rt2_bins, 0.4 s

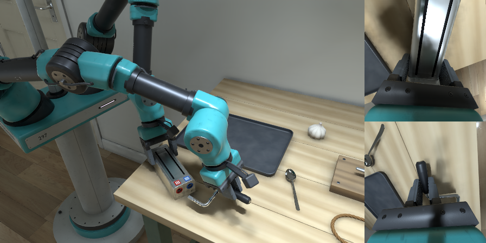R 865 33 862, 26 19 -95, 6 -98 -18, 17. L 616 22 839, 33 -11 -94, -31 -95 0, 65. Camera 1165 -392 1455, -59 55 -59, 71 70 -7

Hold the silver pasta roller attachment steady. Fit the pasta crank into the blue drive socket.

0 133 123 129 144 135 80 255 128 128 128 128 128 128 106
